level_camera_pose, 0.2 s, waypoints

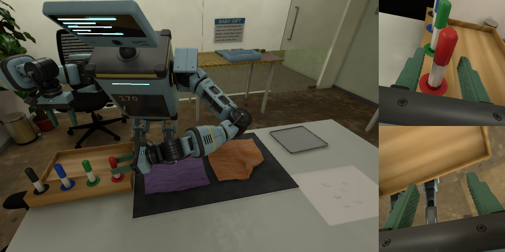R -493 392 630, -1 100 0, -100 -1 -3, 64. L -265 485 487, -96 25 -10, -10 0 99, 44. Base. Camera 1351, -1 55 83, 100 2 0
R377598407499600500400499497064 L434621372404525490490500599044 B500500500

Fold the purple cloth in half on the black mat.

R375598406499600500402499482044 L437615372406533490490499599044
